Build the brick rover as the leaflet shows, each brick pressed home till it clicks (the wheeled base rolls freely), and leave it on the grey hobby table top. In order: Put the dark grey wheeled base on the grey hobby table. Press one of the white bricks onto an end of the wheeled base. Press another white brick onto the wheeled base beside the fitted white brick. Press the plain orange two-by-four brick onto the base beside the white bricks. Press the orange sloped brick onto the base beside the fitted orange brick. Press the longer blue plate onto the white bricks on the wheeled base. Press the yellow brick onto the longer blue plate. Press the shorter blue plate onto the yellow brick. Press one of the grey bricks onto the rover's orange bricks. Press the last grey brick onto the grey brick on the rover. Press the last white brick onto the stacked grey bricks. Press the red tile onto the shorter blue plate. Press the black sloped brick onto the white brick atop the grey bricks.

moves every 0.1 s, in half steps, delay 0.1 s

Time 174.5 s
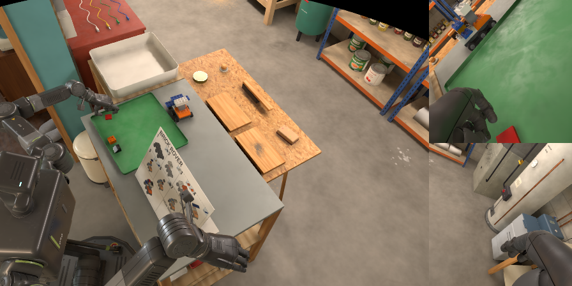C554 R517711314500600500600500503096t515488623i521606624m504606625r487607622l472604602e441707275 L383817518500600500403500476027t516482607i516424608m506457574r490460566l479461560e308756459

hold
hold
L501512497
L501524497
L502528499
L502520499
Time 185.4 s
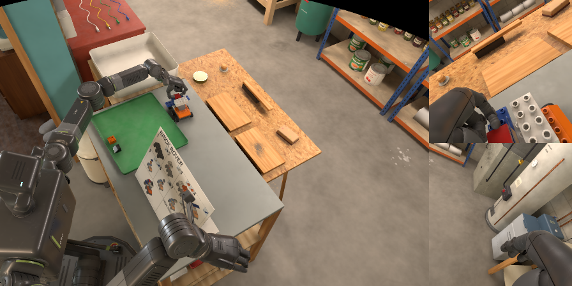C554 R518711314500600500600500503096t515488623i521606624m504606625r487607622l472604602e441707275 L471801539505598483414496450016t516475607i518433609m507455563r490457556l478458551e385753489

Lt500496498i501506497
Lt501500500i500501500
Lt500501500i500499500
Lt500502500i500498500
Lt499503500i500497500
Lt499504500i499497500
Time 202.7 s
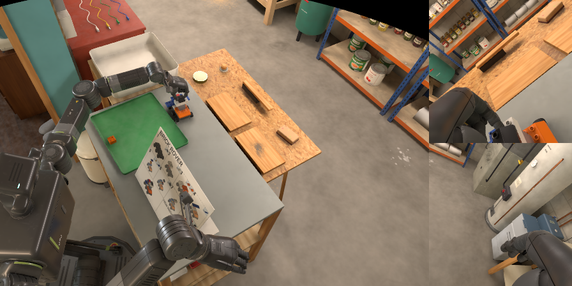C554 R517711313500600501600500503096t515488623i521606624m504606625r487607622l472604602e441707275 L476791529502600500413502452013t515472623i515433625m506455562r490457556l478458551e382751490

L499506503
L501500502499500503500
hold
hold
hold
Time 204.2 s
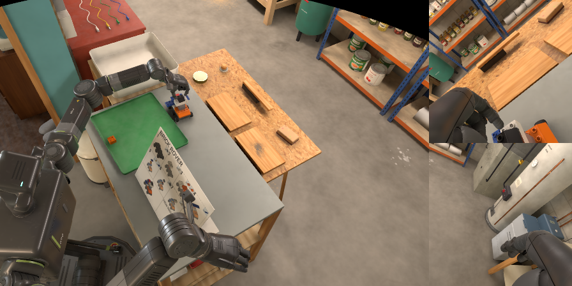C554 R518711314500600500600500503096t515488623i521606624m504606625r487607622l472604602e441707275 L475784528500600499412500452030t515483624i515422625m506456566r490459558l478459552e380750490

L416456406t500515501i500485500m500500506r500500503l501501506
L414462400i500491500m500500505r500500502l500501504
L427472414i500497500r500500502l500501504
L445480433m500500502r500500502l500500502
L468488461r500500502
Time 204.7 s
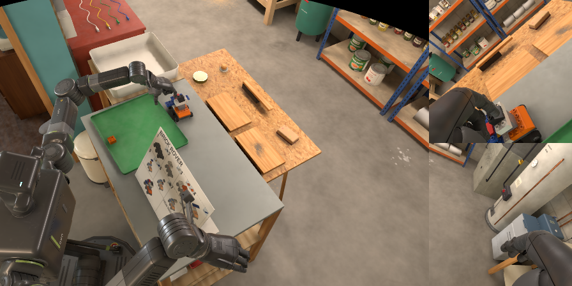C554 R518711314500600500600500503096t515488623i521606624m504606625r487607622l472604602e441707275 L457775509501600500413501451056t515501625i515406625m506456573r490460563l478461559e360750489

Lr500500502
hold
hold
hold
hold
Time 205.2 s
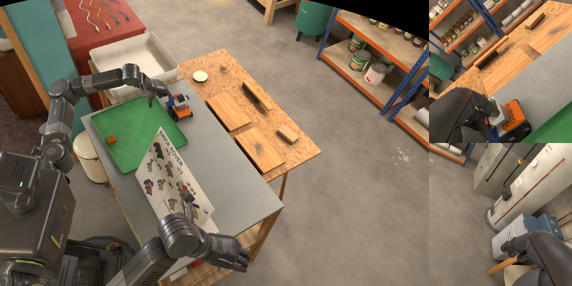C554 R518711314500600500600500503096t515488623i521606624m504606625r487607622l472604602e441707275 L455775505500600499413500452056t515501625i515406625m506456574r490460566l478461559e358750489

hold
hold
hold
hold
hold
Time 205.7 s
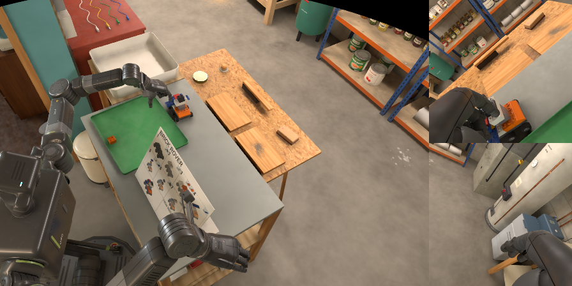C554 R518711314500600500600500503096t515488623i521606624m504606625r487607622l472604602e441707275 L455775505500600499413500452056t515501625i515406625m506456574r490460566l478461559e358750489

hold
hold
hold
hold
hold
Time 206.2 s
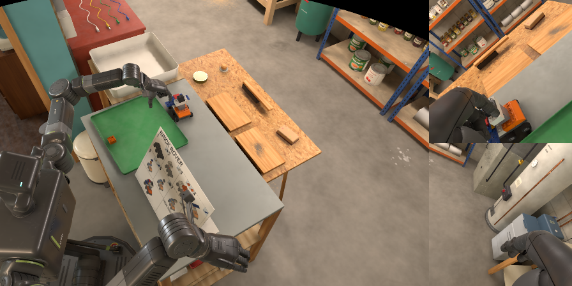C554 R518711314500600500600500503096t515488623i521606624m504606625r487607622l472604602e441707275 L455775505500600499413500452056t515501625i515406625m506456574r490460566l478461559e358750489

done
